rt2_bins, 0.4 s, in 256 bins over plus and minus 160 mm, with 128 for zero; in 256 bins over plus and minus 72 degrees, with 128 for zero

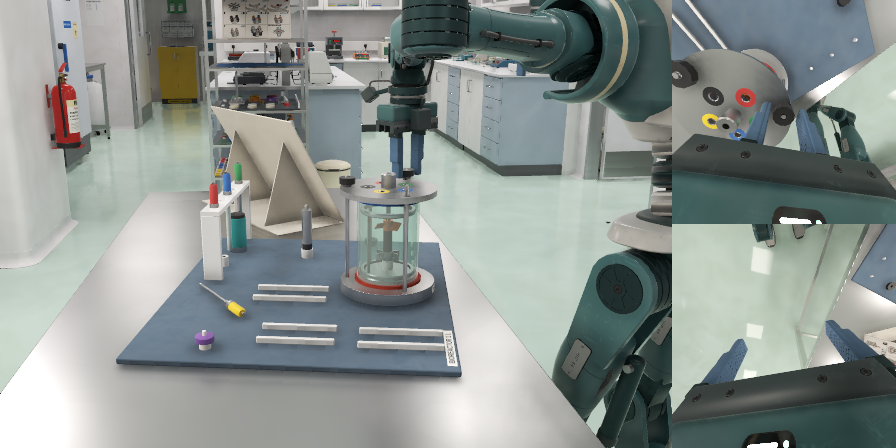R 407 -88 378, 0 0 -100, 0 100 0, 110. L 269 385 221, -1 -1 -100, 13 -99 0, 36. Base. Camera -744 1142 474, 83 -49 -27, -51 -86 0

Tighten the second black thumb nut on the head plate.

0 128 128 128 128 128 128 0 128 128 128 128 128 211 171 128 128 128
